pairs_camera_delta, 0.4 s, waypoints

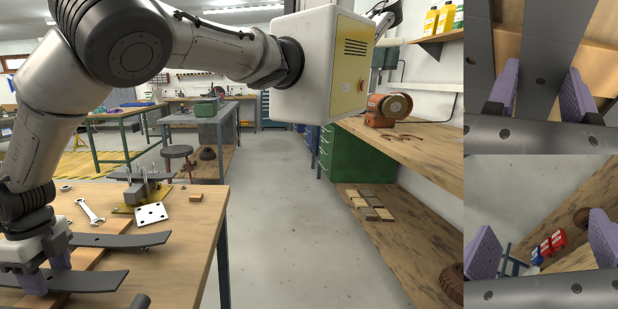R 383 -343 1180, 4 95 30, 72 -24 65, 94. L -346 229 442, 4 95 30, 12 -30 95, 45. Base. Camera 383, -4 -95 -30

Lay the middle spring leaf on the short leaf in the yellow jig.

R: position x=-1 y=+0 z=+0 rotation rx=+0.0 ry=+0.0 rz=+0.1 | L: position x=+14 y=-119 z=+112 rotation rx=+0.4 ry=-0.2 rz=+0.0 grip=-10 | base forward=+0 left=+0 turn_left=+0.0
